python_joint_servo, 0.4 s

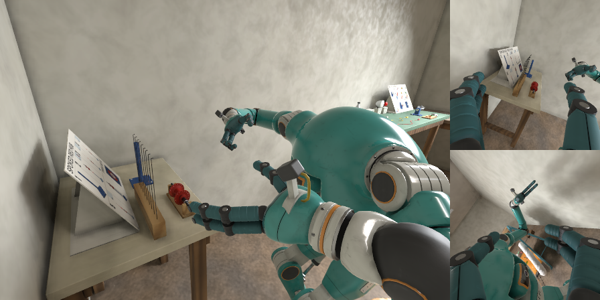R joints 16 84 25 141 -20 34 -104, 339 -112 303, 10 99 -4, 62 -9 -78, 73, tips 0 -51 146, 12 39 141, -12 39 141. L joints 35 57 40 128 -68 64 -96, 450 239 329, 51 -85 -11, -82 -52 21, 126, tips 0 75 145, 12 -74 147, -12 -74 147. Torso joints 327. Base. Camera 534 548 525, -20 -91 -37, -98 21 2
right.servo_j([0.277, 1.467, 0.433, 2.460, -0.341, 0.591, -1.821])
right.gripper.move(0.073)
right.move_thumb(0.000, -0.051, 0.146)
right.move_index(0.012, 0.039, 0.141)
right.move_middle(-0.012, 0.039, 0.141)
left.servo_j([0.617, 0.999, 0.700, 2.240, -1.195, 1.117, -1.673])
left.gripper.move(0.126)
left.move_thumb(0.000, 0.075, 0.145)
left.move_index(0.012, -0.074, 0.147)
left.move_middle(-0.012, -0.074, 0.147)
torso.move(0.327)
base.move(0.000, 0.000, 0.000)

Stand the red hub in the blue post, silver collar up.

right.servo_j([0.289, 1.473, 0.415, 2.459, -0.328, 0.575, -1.809])
right.gripper.move(0.048)
right.move_thumb(0.000, -0.035, 0.133)
right.move_index(0.012, 0.028, 0.131)
right.move_middle(-0.012, 0.028, 0.131)
